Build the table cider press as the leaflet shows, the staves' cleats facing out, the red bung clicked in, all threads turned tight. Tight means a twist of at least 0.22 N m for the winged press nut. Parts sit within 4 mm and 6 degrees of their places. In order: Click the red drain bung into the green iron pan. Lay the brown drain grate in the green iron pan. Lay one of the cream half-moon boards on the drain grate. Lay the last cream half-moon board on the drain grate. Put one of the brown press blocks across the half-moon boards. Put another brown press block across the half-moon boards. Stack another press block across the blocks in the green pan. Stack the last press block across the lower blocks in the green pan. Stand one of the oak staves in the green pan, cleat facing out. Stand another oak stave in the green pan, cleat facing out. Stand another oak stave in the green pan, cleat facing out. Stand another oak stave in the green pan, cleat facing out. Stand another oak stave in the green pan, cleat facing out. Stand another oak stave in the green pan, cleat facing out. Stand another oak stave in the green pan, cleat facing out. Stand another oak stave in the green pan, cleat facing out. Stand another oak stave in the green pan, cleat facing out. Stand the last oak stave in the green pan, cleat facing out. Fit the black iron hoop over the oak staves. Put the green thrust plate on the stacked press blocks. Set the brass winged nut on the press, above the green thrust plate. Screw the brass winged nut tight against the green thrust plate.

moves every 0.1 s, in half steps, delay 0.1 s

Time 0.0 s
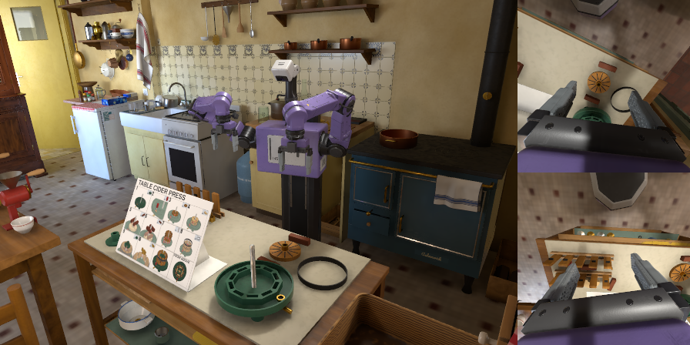C521 R455630660500600500591500459094e417595732 L528628577500600500591500458094e583575640

hold
R500496500 L500496500
R500484500e500484500 L500484500e500484500
R500468500e500468500 L500468500e500468500
R500450500e500450500 L500450500e500452500
R500436500e504440501 L499434502e497444501
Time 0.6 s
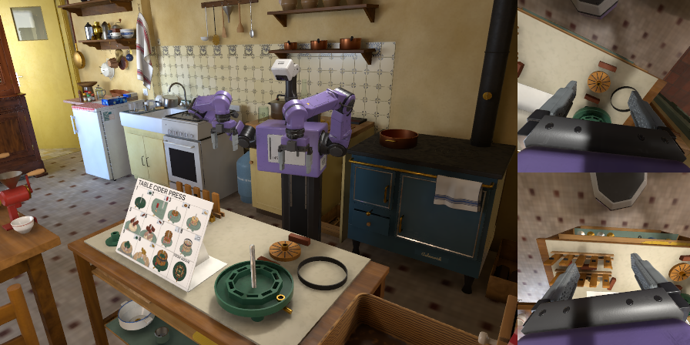C521 R455627660500600500591500459094e417591732 L528625577500600500591500458094e583572640

R500432500e504438501 L499432502e497442501
R500434500e502440501 L500434500e497442501
R500440500e500442500 L500442500e500442500
R502442501e500442500 L501442498e500442500
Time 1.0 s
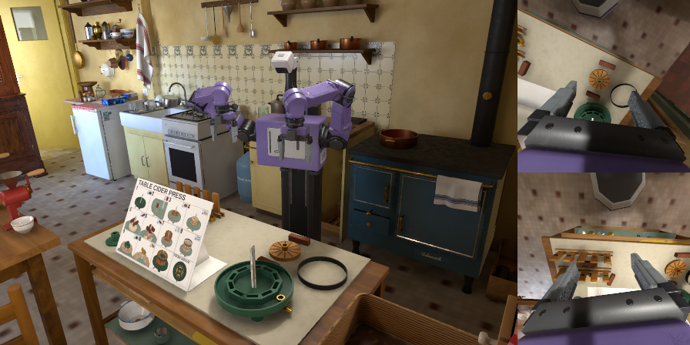C521 R455616660500600500591500459094e418581732 L528615577500600500591500458094e583562640

R502442501e500442500 L500442500e500442500
R502444501e500442500 L500444500e500442500
R500442500e500442500 L502444501e500442500
R500446500e498444499 L500446500e502442501
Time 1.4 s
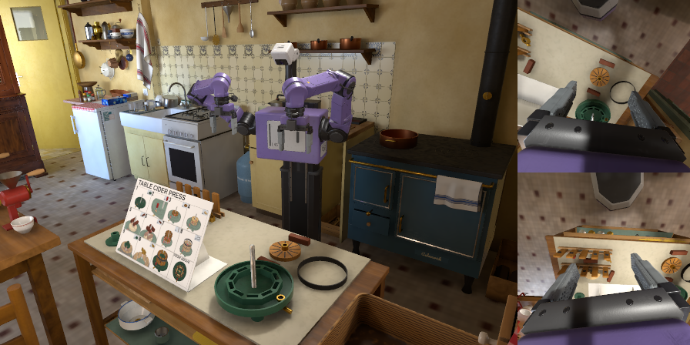C521 R456607660500600500591500459094e418572732 L528606577500600500591500458094e582553640

R500454500e496448501 L500454500e503442499
R500470500e496464501 L500470500e503458499
hold
hold
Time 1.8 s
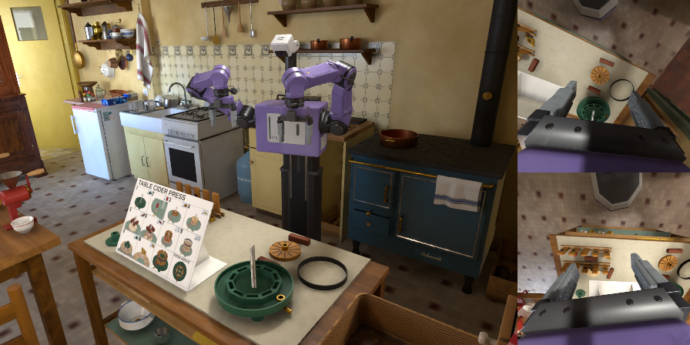C521 R456601660500600500591500459094e417566732 L528599577500600500591500458094e583547640

hold
hold
B500500507
B500500523
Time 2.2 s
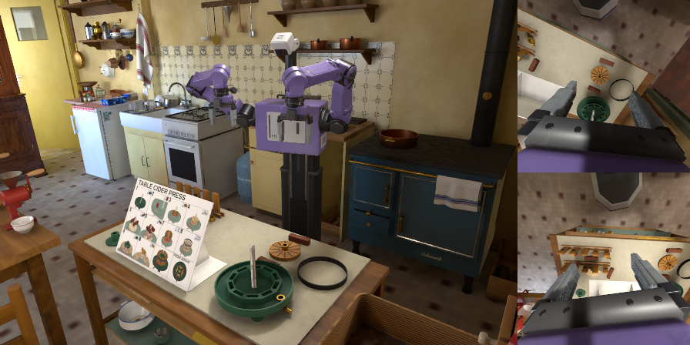C521 R455600660500600500591500459094e417565732 L528599577500600500591500458094e583546640

L502498501 B500500542
L507500498 B500500556
B500500559
R505500497 B500500551
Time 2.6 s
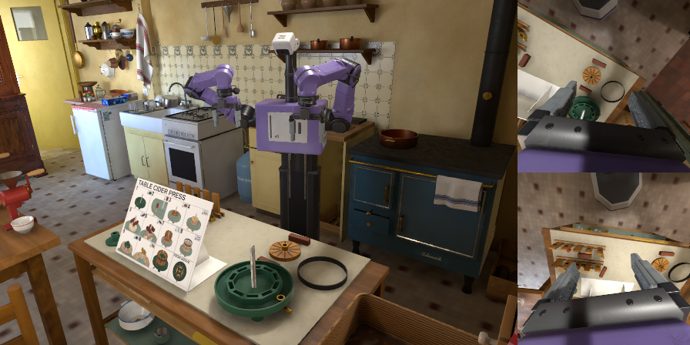C521 R464600650500600500595500470094e417565714 L546599576500600500595500470094e594546647

B500500535
R497500503 B501500515
R492500504 L491498501 B510500502
B525500498
